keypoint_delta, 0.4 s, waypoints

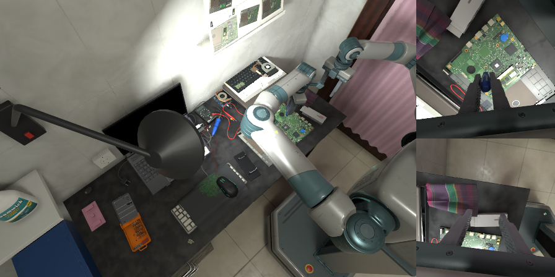R 546 984 787, 0 100 0, 64 0 -77, 61. L 352 1014 689, 0 100 -1, 7 -1 -100, 19. Base. Camera 1131, -5 88 47, 100 5 0

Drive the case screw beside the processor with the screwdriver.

R500500500 L498500502514500531484500471 B500500500
